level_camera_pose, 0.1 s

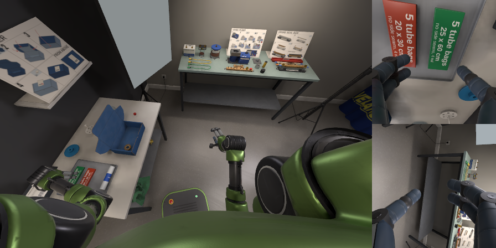R 183 708 379, -24 54 80, -16 -84 52, 40, tips 0 -29 145, 12 28 147, -12 28 147. L -760 852 163, -2 98 18, -99 -3 10, 70, tips 0 44 146, 12 -43 147, -12 -43 146. Base. Camera 952, 0 84 54, 100 0 0
R546677345476554580484416552040t500500500i500500500m500500500 L310713291498598518401497510070t500500500i500500500m500500500 B500500500

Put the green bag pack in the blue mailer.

L305718290502599514401500515071
